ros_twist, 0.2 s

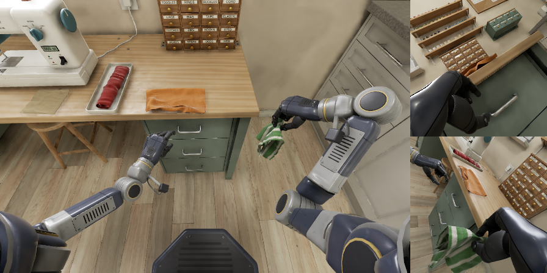R 462 -232 290, 14 16 -98, 63 75 21, 0, tips 15 39 123, 17 54 124, 7 45 62, -10 43 56, -22 42 51. L 501 132 152, 74 -33 -59, -54 24 -81, 22, tips 15 -21 124, 15 -73 125, 7 -43 74, -10 -40 66, -21 -39 60. Base. Head 0 55. Camera 105 0 744, 57 0 -82, 0 -100 0

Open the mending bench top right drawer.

right_twist: {linear: {x: -0.002, y: -0.001, z: 0.001}, angular: {x: 0.00, y: 0.00, z: 0.00}}
right_gripper: {position: 0.000}
right_thumb: {thumb_x: 0.000, thumb_y: 0.000, thumb_z: 0.000}
right_index: {index_x: 0.000, index_y: 0.000, index_z: 0.000}
right_middle: {middle_x: 0.000, middle_y: 0.000, middle_z: 0.000}
right_ring: {ring_x: 0.000, ring_y: 0.000, ring_z: 0.000}
right_little: {little_x: 0.000, little_y: 0.000, little_z: 0.000}
left_twist: {linear: {x: 0.077, y: -0.075, z: -0.088}, angular: {x: -0.16, y: -0.38, z: 0.10}}
left_gripper: {position: 0.023}
left_thumb: {thumb_x: 0.000, thumb_y: 0.000, thumb_z: 0.000}
left_index: {index_x: 0.000, index_y: 0.000, index_z: 0.000}
left_middle: {middle_x: 0.000, middle_y: 0.000, middle_z: 0.000}
left_ring: {ring_x: 0.000, ring_y: 0.000, ring_z: 0.000}
left_little: {little_x: 0.000, little_y: 0.000, little_z: 0.000}
cmd_vel: {linear: {x: 0.000, y: 0.000}, angular: {z: 0.00}}
head: {pan: 0.00, tilt: 0.00}
